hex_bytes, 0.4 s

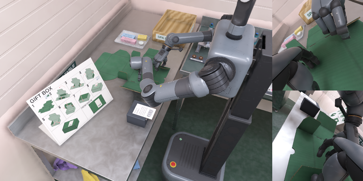R 160 1065 1181, -7 100 -7, -72 -10 -68, 27, tips 18 17 107, 27 77 109, 6 43 75, -13 40 67. L 26 1082 1143, -1 100 2, -13 1 -99, 80, tips 16 4 124, 28 -92 125, 6 -93 124, -17 -95 121. Base. Camera 1099, 0 74 67, 100 0 0

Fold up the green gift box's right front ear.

85488993E800800800B3D7F57E480E8008008008008008008008008008008008008008008005388008008008008008008008008008008008008008007FD
